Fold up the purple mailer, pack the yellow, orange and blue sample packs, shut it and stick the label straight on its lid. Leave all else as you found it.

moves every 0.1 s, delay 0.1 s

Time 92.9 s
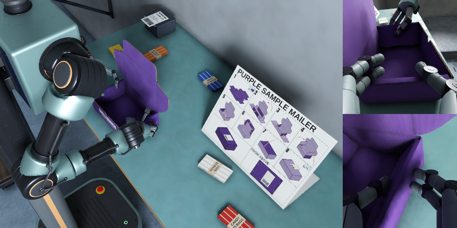C550 R471770470509567574589527464031t500477644i512527646m488523645e406713379 L435762508560534427421514441050t500534646i512467646m488467646e339723504

R500501500500500499500t500497501i500498500m500503501
Rt500496501i500498500m500504501
R501502500500500499500t500498501i500499500m500502501
Rt500508498i500495499m500495499
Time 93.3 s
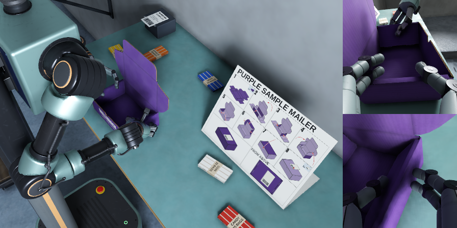C550 R471770470511567574590526464037t500472645i512527646m488525646e405712380 L435762508560533427421514441049t500534645i512467646m488467647e339723504

R501501499499501500500t500517495i500491498m500489497
Rt500526490i500483495m500482494
R502501500499501500500t500524490i500482495m500484495
R501501500499502501500t500514495m500487496
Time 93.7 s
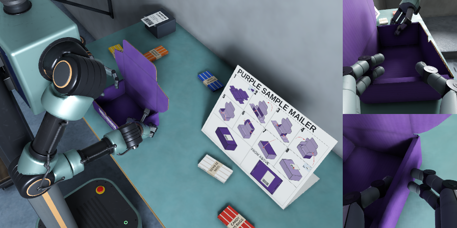C550 R472771470512568573589525462021t500484642i512523646m488519645e404712380 L435762508560533427421514441050t500534645i512467646m488467647e339723504

R500500500499502502500m500486496
R501501500500502503500t500515494i500484495m500486495
R501501500500503503500t500518492i500483494m500484494
R501501500499503503500t500519491i500483494m500484494
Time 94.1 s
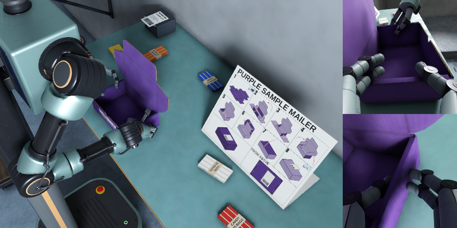C550 R472771469513568572587527459019t500483643i512520645m488517645e404712380 L435762508560533427421514441049t500534645i512467646m488467647e339723504

R501501500499503503500t500523489i500481493m500482493
R501501500500503504500t500526487i500480493m500480492
R501501500500503504500i500480492m500479491 Lm500501499
R502501500500503504500t500526487i500480492m500478491
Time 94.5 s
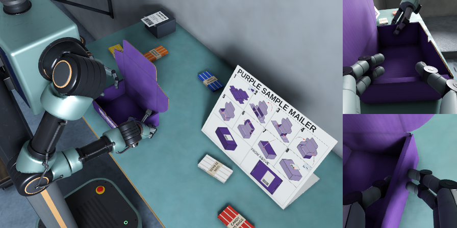C550 R472771469514570570583530454017t500484643i512518645m488516645e403712381 L435762508560533427421514441049t500534645i512467646m488467647e339723504

R502501500500503504500
R502501500500503505500t500527486i500481493 Lt500503501
R503501500500503505500
R503501500500502504500
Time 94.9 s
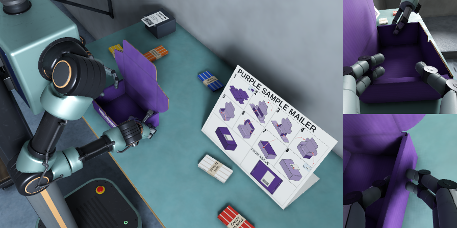C550 R472771469513571569579535449016t500483643i512516645m488515645e403712382 L435762508560533427421514441049t500534645i512467646m488468646e339723504

Ri500484494 Lm500500501
R503504500501500501500
R504507500502500500500
R504509500 Lt500503500
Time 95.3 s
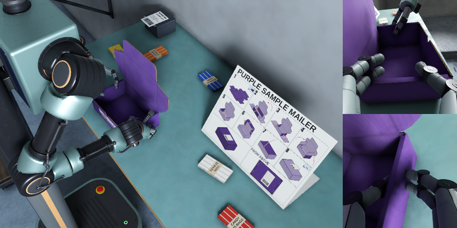C550 R472771469513570570578536449015t500483644i512515644m488515645e404712381 L435762508560533427421514441049t500534646i512467646m488467647e339723504

R503511500i500483492m500481491
R503511500
hold
Lt500505500
